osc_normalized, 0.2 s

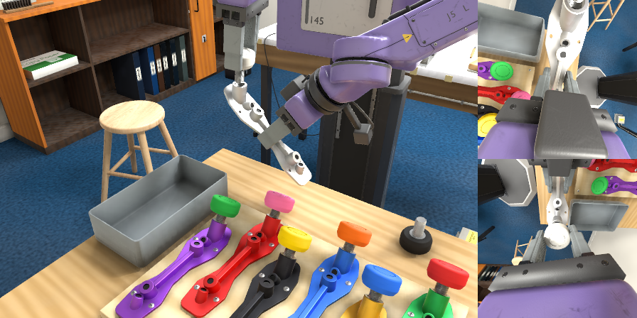R 469 -49 261, -1 -10 -100, 99 15 -2, 47. L 473 17 133, -5 -67 -74, -100 7 0, 30. Camera 1038 318 493, -70 -47 -54, -54 84 -3

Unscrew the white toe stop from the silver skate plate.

[0.045, -0.020, 0.082, 0.005, -0.034, -0.075, 0.10, 0.000, 0.000, 0.000, 0.000, 0.000, 0.000, 1.00]
